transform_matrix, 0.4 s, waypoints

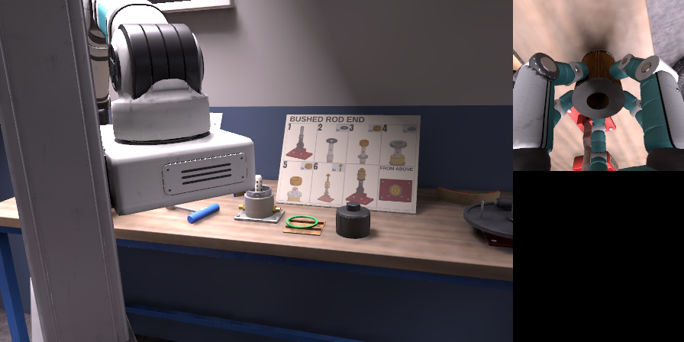R 54 678 917, 0 0 -100, -84 54 0, 49, tips 0 -31 146, 31 -9 146, 18 27 146, -20 28 146, -31 -10 146. Camera -113 -629 1268, 45 86 -26, 88 -47 -4
matrix: -0.540 -0.842 0.001 0.054 -0.842 0.540 0.000 0.678 -0.001 -0.001 -1.000 0.917; gripper: 0.049; thumb: 0.000 -0.031 0.146; index: 0.031 -0.009 0.146; middle: 0.018 0.027 0.146; ring: -0.020 0.028 0.146; little: -0.031 -0.010 0.146

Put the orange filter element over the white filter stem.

matrix: -0.547 -0.837 0.001 0.086 -0.837 0.547 0.001 0.654 -0.001 -0.001 -1.000 0.996; gripper: 0.034; thumb: 0.000 -0.004 0.131; index: -0.008 0.002 0.121; middle: -0.004 -0.007 0.121; ring: 0.004 -0.005 0.122; little: 0.005 0.002 0.122
